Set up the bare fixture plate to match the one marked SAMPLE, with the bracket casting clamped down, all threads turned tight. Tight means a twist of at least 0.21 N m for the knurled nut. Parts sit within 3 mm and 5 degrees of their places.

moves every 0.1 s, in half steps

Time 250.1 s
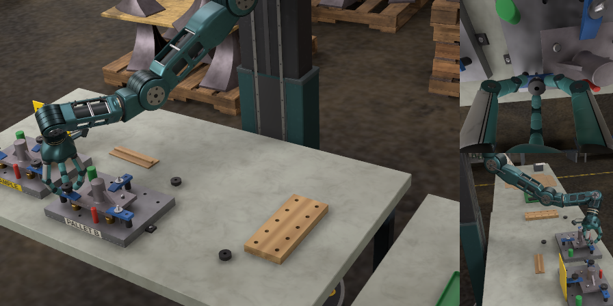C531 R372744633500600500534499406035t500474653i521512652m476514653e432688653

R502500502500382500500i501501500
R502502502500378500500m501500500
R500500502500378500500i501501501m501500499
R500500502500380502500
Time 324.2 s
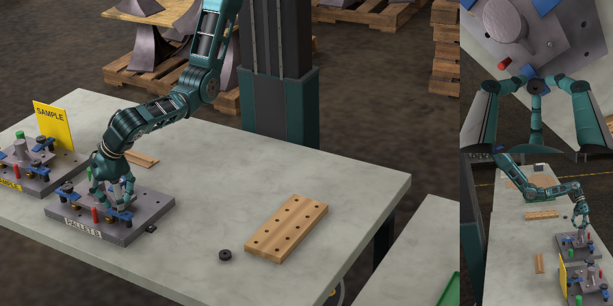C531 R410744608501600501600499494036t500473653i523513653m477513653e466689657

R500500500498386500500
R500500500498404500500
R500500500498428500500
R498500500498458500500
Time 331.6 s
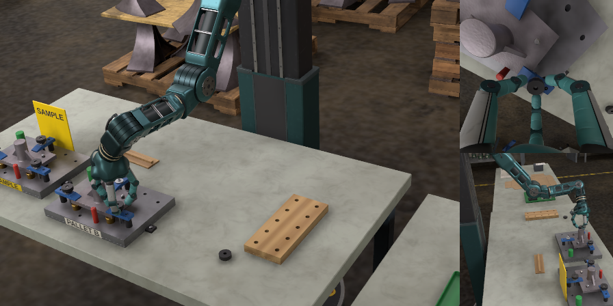C531 R410745608501600500593499463036t500473652i523513653m477513652e464687654

R500500502500382500500
R500500500498386500500
R498500500498404500500
R500500500498426500500
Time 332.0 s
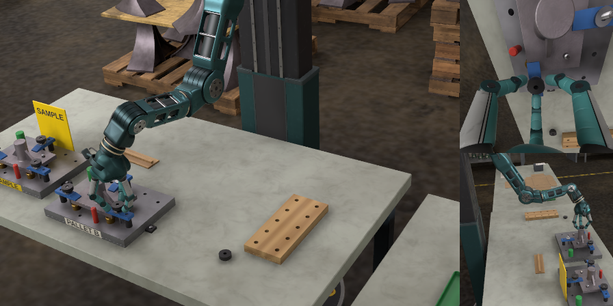C531 R410745608500600501592499539036t500473652i523513653m477513652e468693664

R500500500498458500500
hold
hold
hold
R500500502500502500500t500505500i495497500m504498500
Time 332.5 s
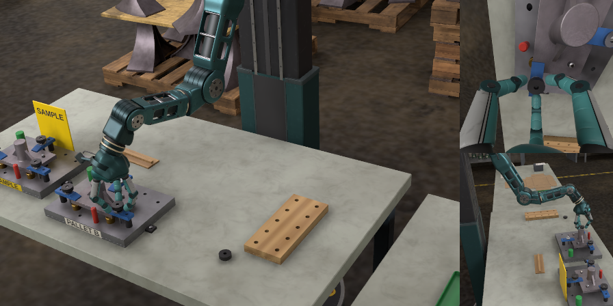C531 R410745608500600500583500556036t500473652i523513653m477513652e468693666

R500500502500506500500
R500500500500524500500t500505500i495497500m504498500
R502500500500546500500t500500499i495497500m504498500
R502502500502576500500t500500499i499499499m504498500
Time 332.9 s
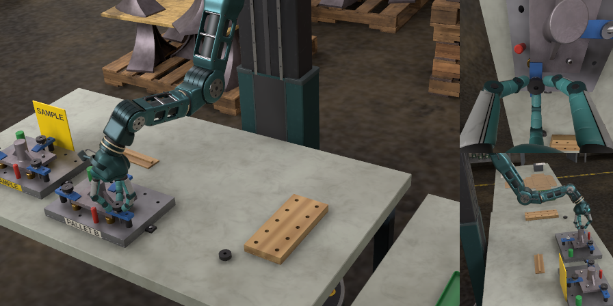C531 R409745608500600500591500541029t500477653i519511653m480511653e468693665

R502502500502602500500t500505498i495497497m503498498
R500500498500616500500t500511496i490494494m509495495
R500500498500618500500t500516494i484490491m514491492
R500500500500618500500t500516494i484490492m515491492
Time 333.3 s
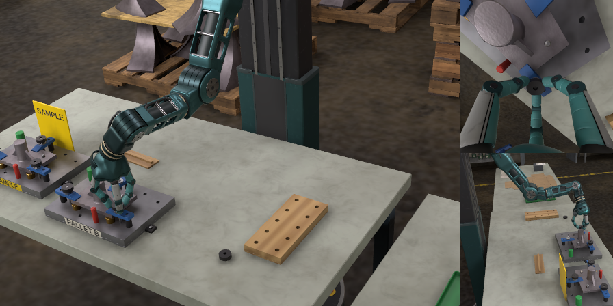C531 R410745608501600500594499467026t500477652i518510652m482511652e465688655

R500498500502618502500t500515494m515491492
R500498500502618500500m515491492
R500498500500618500500i484490492m515490492
R500498500498618500500
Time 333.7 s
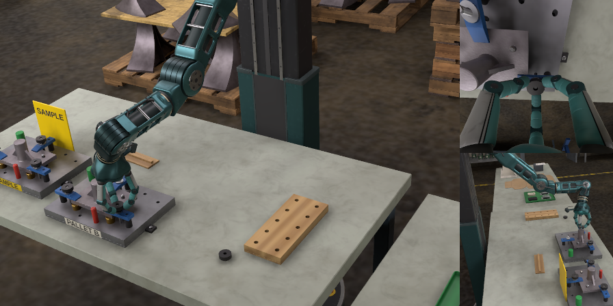C531 R410745607500600500539500408025t500478652i517510652m482511652e455675643

R500498502496618501500
R501498504494618501500
R501498504492618502500
R501500504494618501500
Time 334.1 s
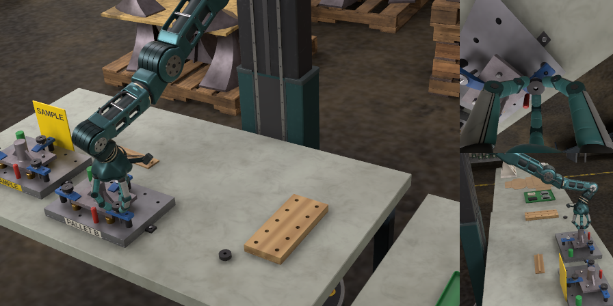C531 R409745607497600497458496409025t500478652i517510652m481511652e445663640

R501500504495618497500
R500500502499618494500
R500500502500618492500
R500500502503618493500
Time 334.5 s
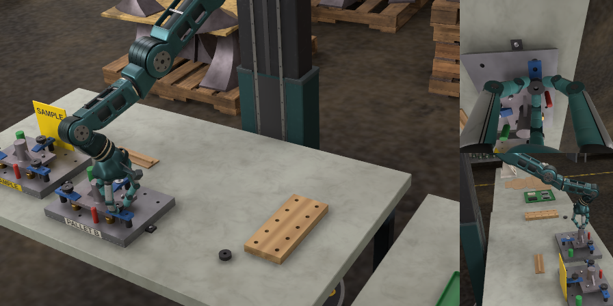C531 R409745607498600499404497471025t500479652i518510653m481511652e439662645

R500500502501618496500
R502500502500618498500
R503500503498618500500
R503500503498620500500
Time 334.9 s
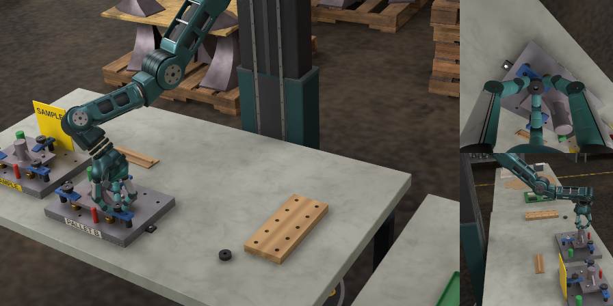C531 R409745608500600501414499551025t500478652i518510653m482511652e446677656

R502500502498620500500
R504500501498618502500
R504500501498618502500
R504500501500620502500
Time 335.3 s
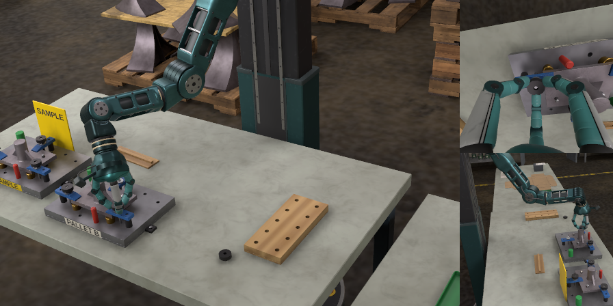C531 R409745608501600501480499598025t500478652i518510653m482510652e457689665

R504500501500616502500
R504500499499598504500
R504498499499574504500
R502498500498542502500i483490491m515490492
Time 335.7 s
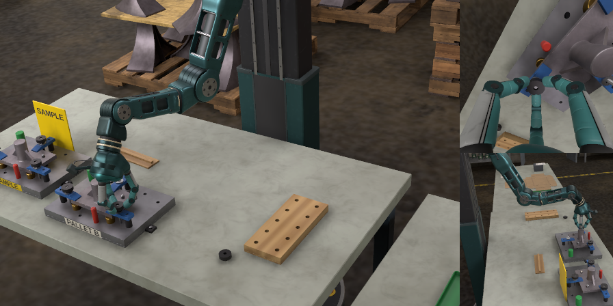C531 R409745608501600500547499588025t500478652i518510653m482510652e465693668

Rm515490492
Rm515490492
R502498500501500504500m515490492
Ri484489491m515490492
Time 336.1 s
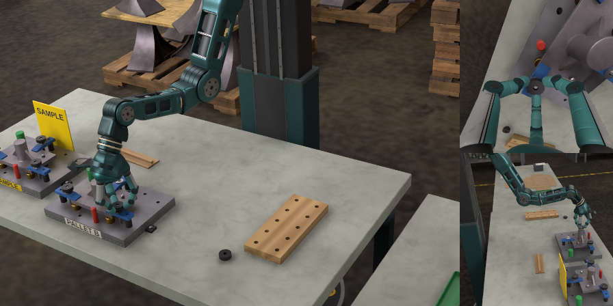C531 R409745608501600500553499585025t500478652i518510653m482510652e466693668

Ri484489491m515490492
Rt500510496i487492493m511492494
R502498500500498502500t500503499i496497498m504497498
R502500500500492500500t500499500i501500500m499500500
R502500500500474500500t500499500m499501500
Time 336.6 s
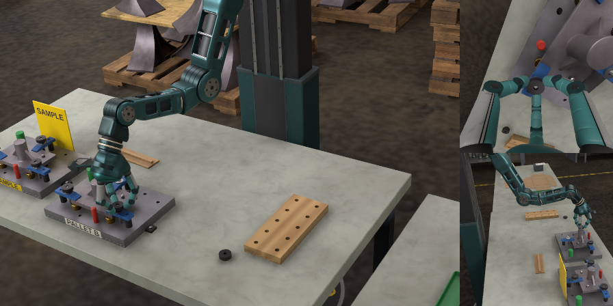C531 R409745608501600500552499586028t500477653i519511653m482511652e466693668

R502500500500452502500t500499500i501501500m498501500
R500500500500420502500t500498500i501501500m498501500
R498500500500394500500t500497499i502501499m497502500
R496498499498380498500
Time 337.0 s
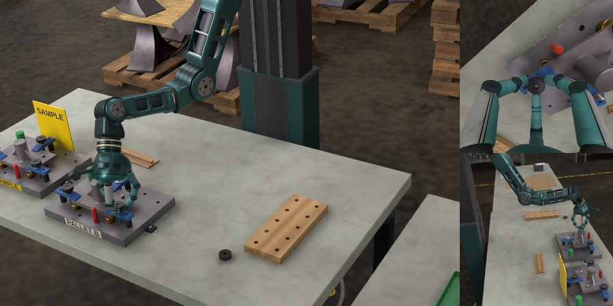C531 R410745608500600501503499600033t500474653i522512653m479512652e461691667

R498498498498378498500t500499500
R498498498500378500500t500501500i501501500
R498500498500378500500
R500500498500376498500i501501500
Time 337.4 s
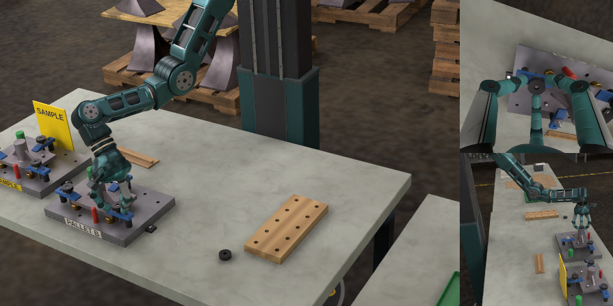C531 R409745608499600501426499567035t500474652i522513652m478513652e449681659

R500498500500378498500
R500498500498378502500m499500500
R502498500497378505500
R504498499499376506500
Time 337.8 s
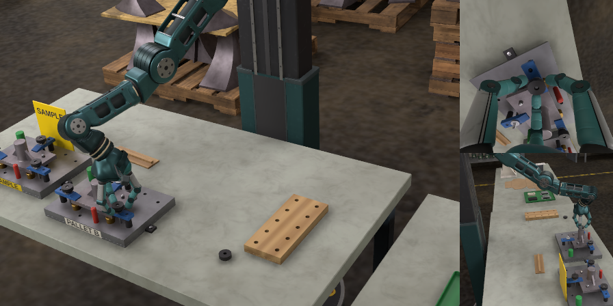C531 R409745608498600498401498487036t500474652i523513652m477513652e440666648

R504498499500376508500
R502500500501378506500
R500502500505378503500
R498498498506378501500
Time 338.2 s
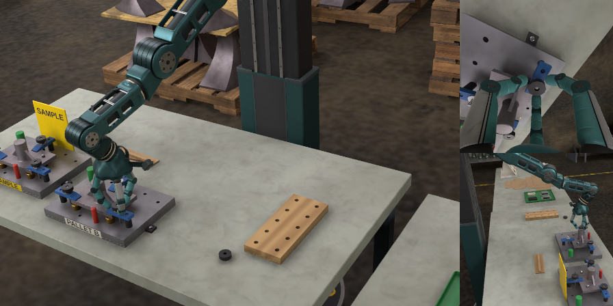C531 R410745608497600496446495416036t500474652i523513652m477513652e443661640

R500500498508378498500
R500502498508380498500
R500502498504380501500
R502502500500380502500
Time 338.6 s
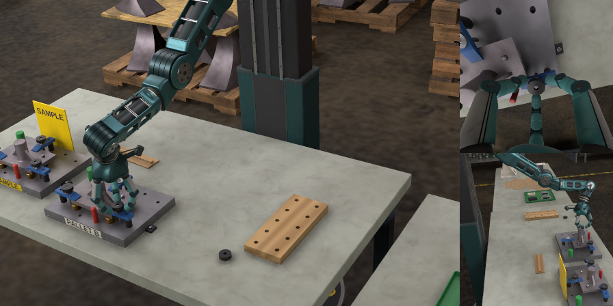C531 R409745607501600500528499404036t500474652i523513652m477513652e453672642

R502500502500378502500
R500500502500378502500
R500502502498378502500
R500502502498378500500
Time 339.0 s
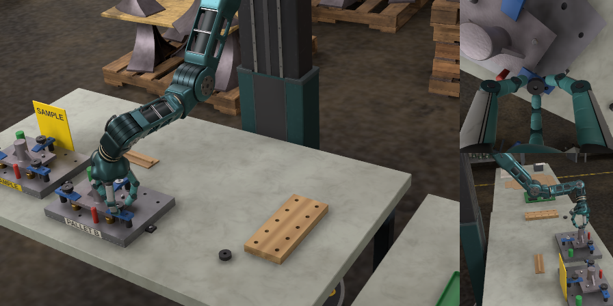C531 R410745608501600500591500459036t500474652i523513652m477513652e464686654

R500500502498380500500
R500500500498396500500
R500500500498420500500
R498500500498454500500
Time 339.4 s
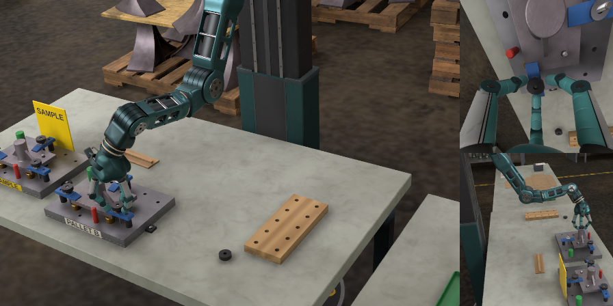C531 R410745608500600501595499530036t500474652i523513652m477513652e468692663

R498500500
R500500500500496500500
hold
hold
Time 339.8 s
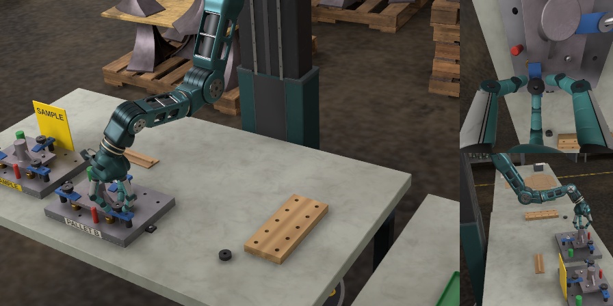C531 R409745608500600500592500538036t500474652i523513652m477513652e468693665

R502500500500504500500t500502500i498499500m501499500
R500500500500508500500t500504500i496497500m504498500
R500500500500524500500t500504500
R500502500500544500500t500499500i496497500m504498500
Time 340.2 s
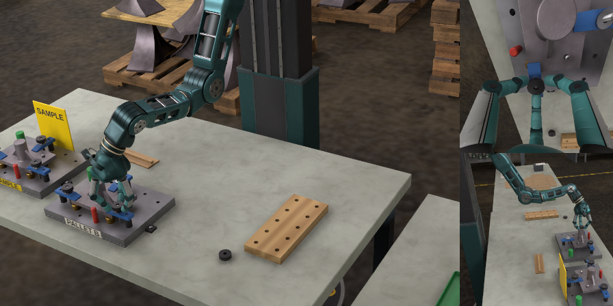C531 R409745608500600500595500531030t500476653i520512653m480512652e468692664

R502502500500576500500t500499500i496497500m504498500
R502500500500602500500i495497500m499500500
R500498498500614500500t500510497i490494495m510494495
R498500498502616500500t500519492i481489488m520489489
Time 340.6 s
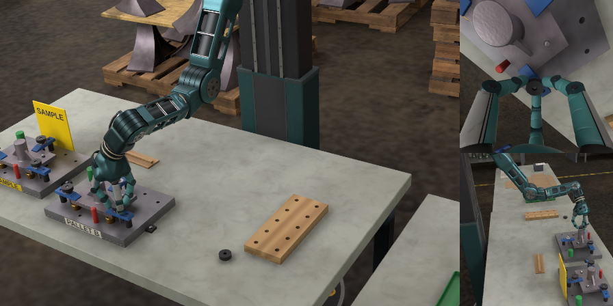C531 R410745608501600499595499468028t500475653i517510653m480511652e465688656

R498500498502616500500t500525488i475485482m528484482
R498498498502618502500t500523488
R496498501500618500500
R496496501500618500500i477487484
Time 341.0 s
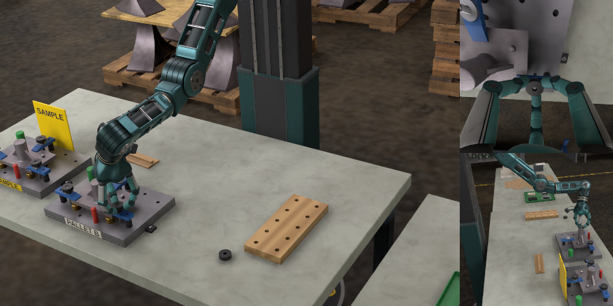C531 R410746607499600500541500409025t500477652i516509651m482511652e456675644

R497496503496618501500
R499496504494618501500
R499496506492618502500
R501496506492618500500
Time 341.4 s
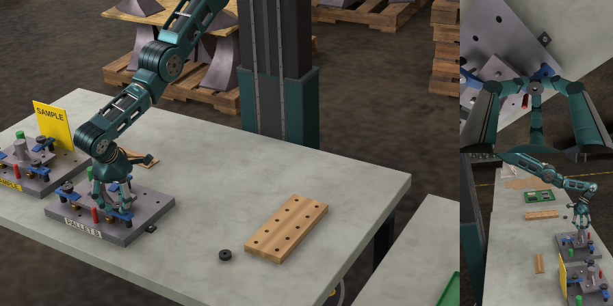C531 R410746607496600498460496408025t500478652i516509651m481511652e445662639

R501496506493618495500
R501496504494618493500
R500496502498618492500t500520490i474486483
R500498502502618491500
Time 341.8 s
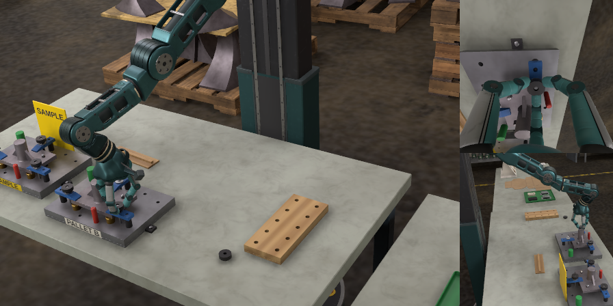C531 R409746607496600499406496467025t500479651i517510652m482510652e440664645

R500498502500618492500
R500496502499618494500
R502496502498618498500
R502496502498618500500i473486483
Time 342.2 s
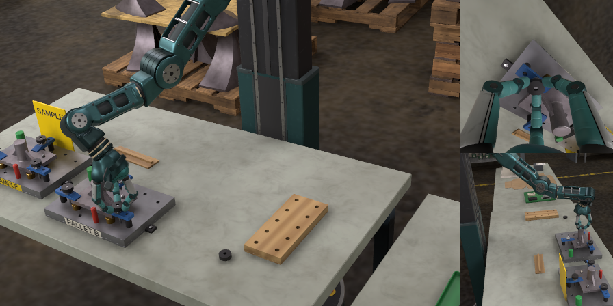C531 R409746608500600502412499547024t500479651i517510652m482510652e445676655

R504496501496620501500i473486483
R504496501496620501500i473486483
R504496501496618501500i473487483
R504496501497614503500i473487483m526486483
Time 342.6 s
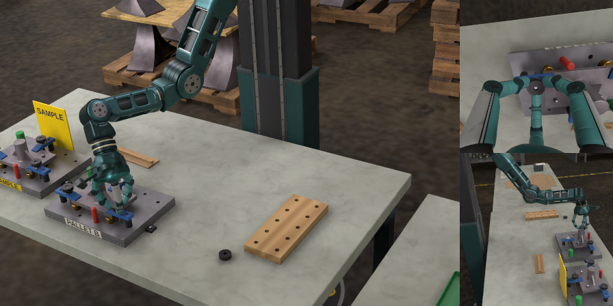C531 R409746608501600502475498597024t500478651i517510652m483510651e457688665

R504496499497598503500i473487483
R502496500497576503500i473487483m525486484
R502496500498544500500i473487483m525487484
R502496498498518500500i473487483m525487484
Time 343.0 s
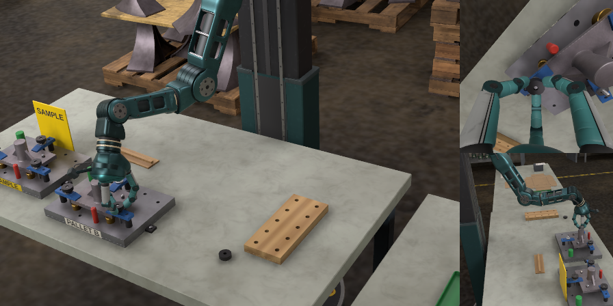C531 R409746608500600501527499596025t500478652i518510652m483510651e464692668

R502496498498506500500i473487483m525487484
R502496500i473487483m525487484
R502496500498506502500i473487483m525487484
R502496500498516502500i473487483m525487484
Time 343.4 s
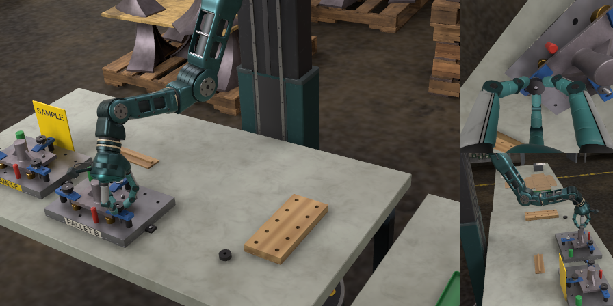C531 R409746608500600501529499596025t500478652i518510652m483510651e464692668

R502496500498528500500i473487483m525487484
R502496500498538500500i473487483m526487484
R502496500500540500500i472487483m525487484
R498496498498526502500t500522489i472486482m524488485
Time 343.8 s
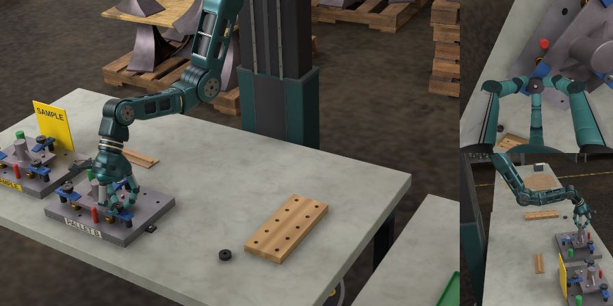C531 R410746608501600501549499587024t500476652i518510652m485509651e466693668

R495496497498512502500i472486482m522490487
Ri472486483m521490487
Ri472486483m522490487
R496496499500502500500t500518492i478489488m517492491
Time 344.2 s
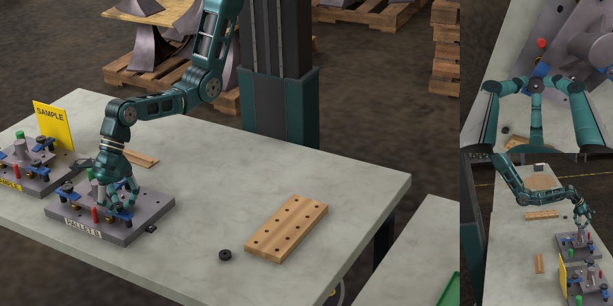C531 R410746608500600500553500585025t500477652i518511652m485509651e467694668

Rt500506498i492496497m506497498
Rt500499500i501500500m499500500
Rt500498500
Ri501501499m499501499
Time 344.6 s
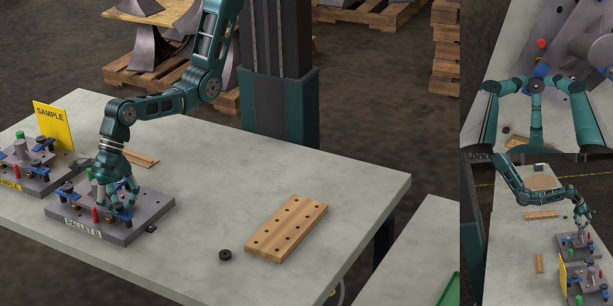C531 R410745608500600501553499585028t500475652i520512653m483510652e466693668

Rt500498500i501501499m499500499
Rt500495500i505503500m495503500
Rt500496500m493504500
Rt500498500m493504500
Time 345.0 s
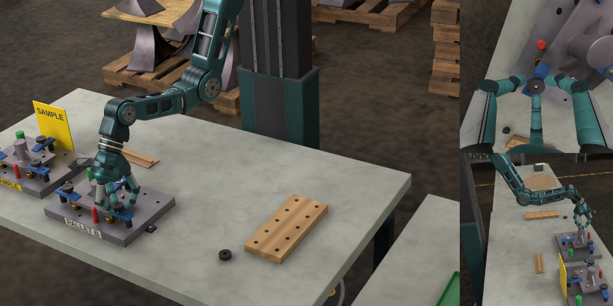C531 R410745608500600500553500585038t500471652i524514652m478513652e466693668

Ri502501500m496502501
hold
hold
R500496500
R500478500
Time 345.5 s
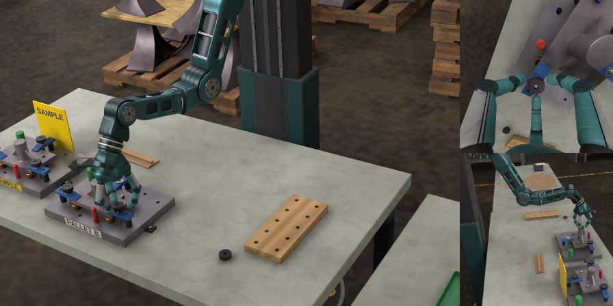C531 R410744608500600500553500585042t500471652i526515652m474515652e466693668

R503456497500496500500
R518448480500476500500
R538456461500452500500
R552474441500432500500
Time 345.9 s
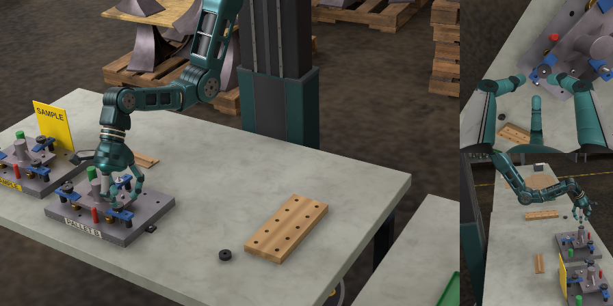C531 R415735602500600500533500594042t500471652i526515652m474515652e466692666

R556492432500420500500
R557502426500414498500
R555504428500412498500
R554504432500412498500
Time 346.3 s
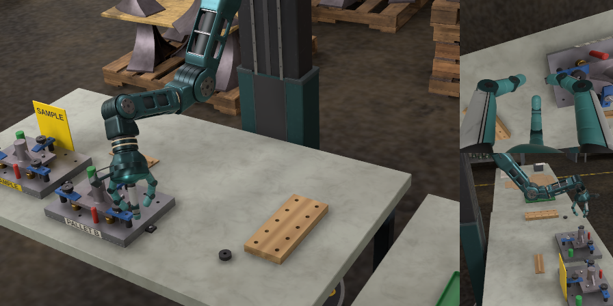C531 R426735588499600501473499596042t500471652i526515652m474515652e463688657

R556504438500412498500
R556504446500412498500
R556504457500414498500
R556504469500414498500
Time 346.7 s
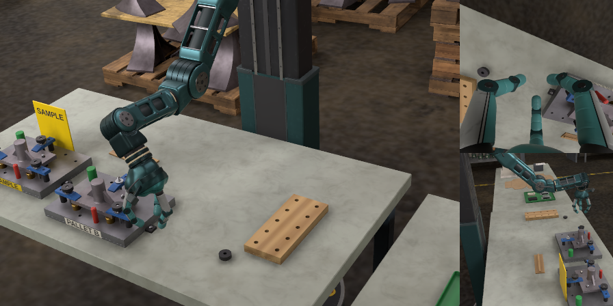C531 R438736577500600501422499563042t500471652i526515652m474515652e460678645

R559504480500412498500
R559504497500412498500
R557504508498412500500
R554506510497414503500
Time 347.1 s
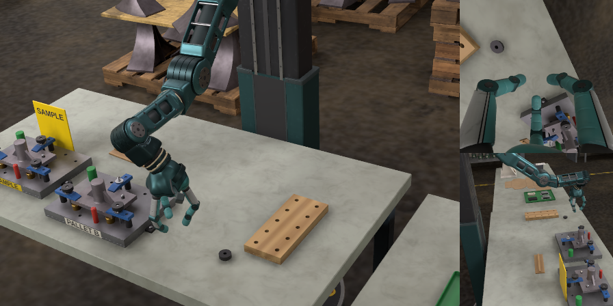C531 R449737577499600500400499505042t500471652i526515652m474515652e462672636

R546506504493416506500
R534510486484418512500
R522514470477418517500
R515516468478418519500
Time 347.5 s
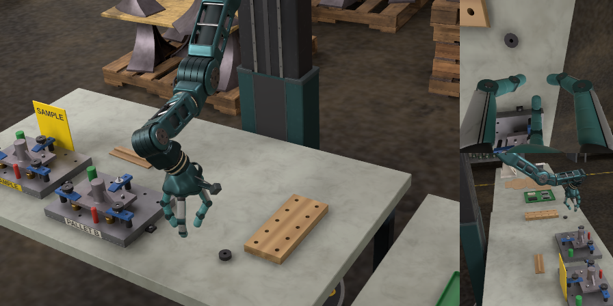C531 R456740573493599486415487449042t500471652i526515652m474515652e468672633

R510514471482418520500
R507510478486418522500
R507506484491416523500
R509504494495416522500
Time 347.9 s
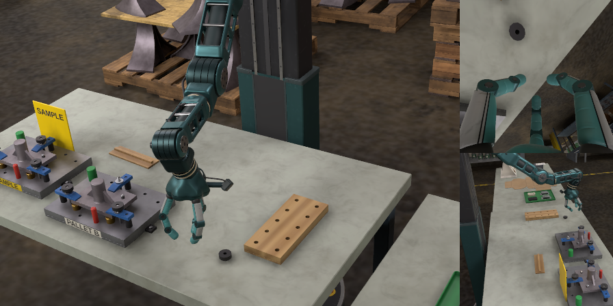C531 R457742568491596472460471413042t500471652i526515652m474515652e473672632

R510504500499416521500
R512502506505416521500
R511500514509416521500
R515498521515416519500
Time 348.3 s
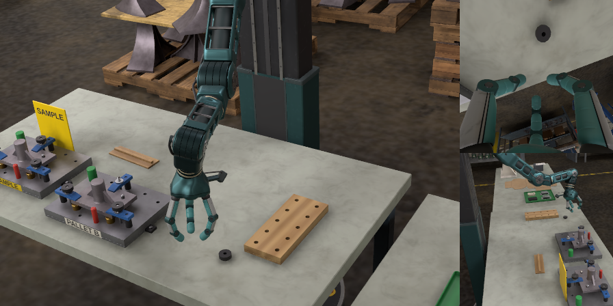C531 R459742570495596471520473406042t500471652i526515652m474515652e479676634

R519500531520416518500
R525498537526418515500
R531498544531418509500
R538496543532420505500
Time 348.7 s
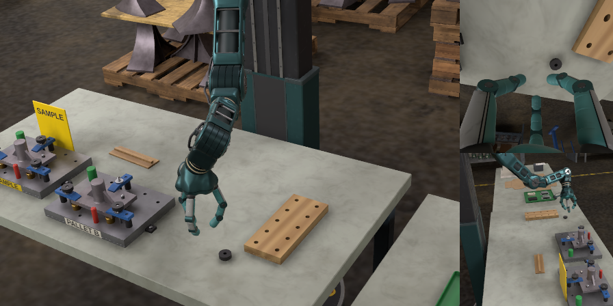C531 R465742578499599488572493431042t500471652i526515652m474515652e485681638

R544498533531420503500
R546504502521418501500
R540512470509418502500
R534526461502430500500
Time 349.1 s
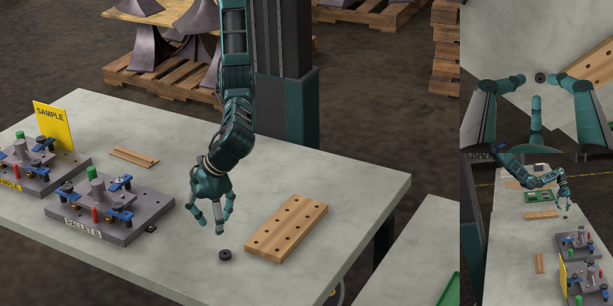C531 R474743578500600501598500481042t500471652i526515652m474515652e491683640

R529536465500448500500
R518536480498470498500
R506528492
R500520500
